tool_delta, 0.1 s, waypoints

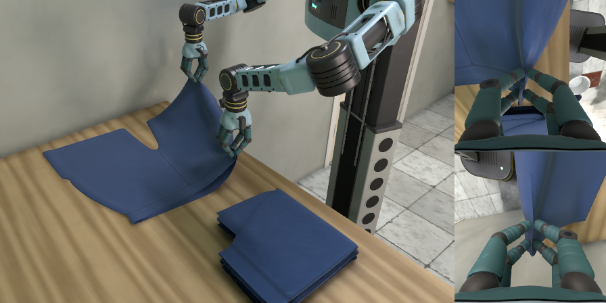R -119 630 1405, 0 100 0, -87 0 -48, 0, tips 18 -3 131, 19 12 132, -19 11 132, -19 -6 132. L 17 685 1028, 0 100 0, 90 0 44, 0, tips 19 1 131, 19 -15 132, -19 -22 129, -19 -6 127. Base. Camera 778, -1 56 83, 100 1 0

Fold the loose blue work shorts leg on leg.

R512472481500500498500t500532476i500454460m500454460r500544459 L490525489500500498501t500469476i500547462m500540477r500469469 B500500500
